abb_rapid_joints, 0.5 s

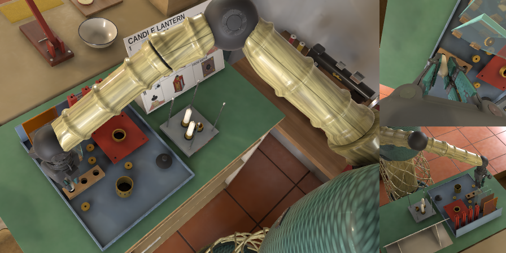R joints 115 -7 48 83 -53 -54 66, 731 225 109, 1 0 -100, 3 -100 0, 16. Torso joints 725. Base. Camera 356 394 1056, 19 -50 -85, -79 -59 17
MoveAbsJ [114.8,-7.0,47.7,82.5,-52.7,-54.0,65.5], vmax, fine, tool0;
g_MoveTo 15.9;
Set_torso [724.6];
Set_base [0.0,0.0,0.0];

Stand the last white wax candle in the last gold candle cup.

MoveAbsJ [114.8,-6.5,48.6,82.5,-53.3,-54.9,65.8], vmax, fine, tool0;
g_MoveTo 10.1;
Set_base [-0.1,0.0,0.0];
